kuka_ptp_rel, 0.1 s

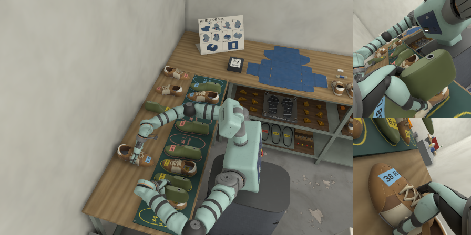R joints 97 26 -70 57 -97 58 115, 662 61 16, 29 0 -96, 2 100 0, 81, tips 13 -10 103, 18 89 104, 3 89 105. L joints 97 100 -81 112 -63 94 94, 387 288 118, -34 0 -94, -1 100 0, 61, tips 14 -4 105, 18 -76 105, 3 -78 105. Torso joints 145. Base. Camera 158 923 1348, 20 -67 -72, -96 -29 1

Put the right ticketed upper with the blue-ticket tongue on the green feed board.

R: PTP_REL {A1 -0.02, A2 0.08, A3 -0.01, A4 0.13, A5 -0.02, A6 -0.01, A7 0.06}
R: GRIP(63.5)
R: SET_thumb({thumb_x 0.0, thumb_y -1.2, thumb_z 0.2})
R: SET_middle({middle_x 0.0, middle_y -4.0, middle_z 0.0})
L: PTP_REL {A1 0.07, A2 -0.23, A3 0.15, A4 0.29, A5 0.13, A6 -0.40, A7 0.65}
L: GRIP(45.7)
